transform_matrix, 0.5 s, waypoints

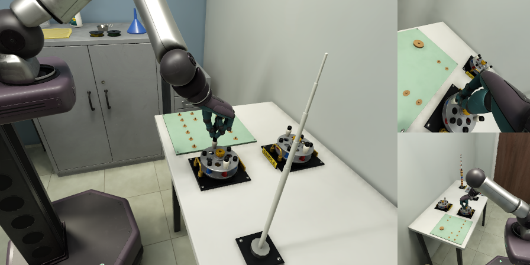R 475 -300 99, 0 0 -100, 99 -10 0, 0, tips 14 40 125, 23 48 125, 6 50 125, -10 41 64, -22 40 58. Base. Camera 151 -760 486, 42 71 -57, 87 -48 4
matrix: 0.101 0.995 0.000 0.475 0.995 -0.101 -0.002 -0.300 -0.002 0.000 -1.000 0.099; gripper: 0.000; thumb: 0.014 0.040 0.125; index: 0.023 0.048 0.125; middle: 0.006 0.050 0.125; ring: -0.010 0.041 0.064; little: -0.022 0.040 0.058
base: 0.000 0.000 0.000

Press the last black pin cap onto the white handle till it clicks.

matrix: 0.101 0.995 0.000 0.473 0.995 -0.101 -0.003 -0.300 -0.003 0.000 -1.000 0.080; thumb: 0.014 0.044 0.124; index: 0.024 0.049 0.125; middle: 0.006 0.049 0.125; ring: -0.010 0.041 0.063; little: -0.021 0.040 0.058
